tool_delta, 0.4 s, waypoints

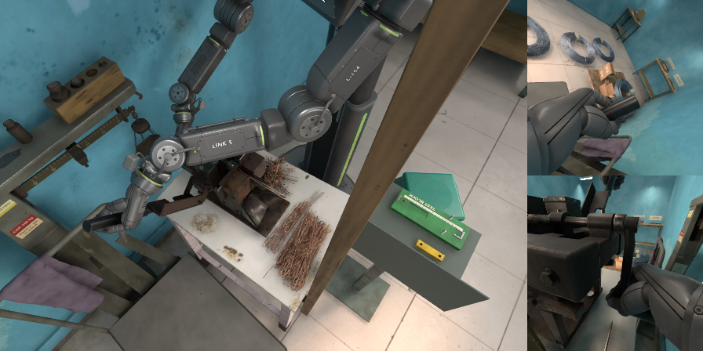R -234 857 564, 47 76 -45, -57 -13 -81, 0, tips 12 38 103, 18 42 105, 3 41 103, -10 38 102, -23 40 92. L -348 592 238, -97 14 -20, -25 -50 83, 0, tips 13 -44 100, 22 -44 104, 3 -35 102, -10 -39 100, -23 -54 92. Base. Camera 925, -2 87 50, 100 2 0

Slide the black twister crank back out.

R499500498500500500500t504523487i498482491m500497498r500500500l501498499 L471457528512491485500t503487493i496509496m500503499r500500501l501503500 B500500500
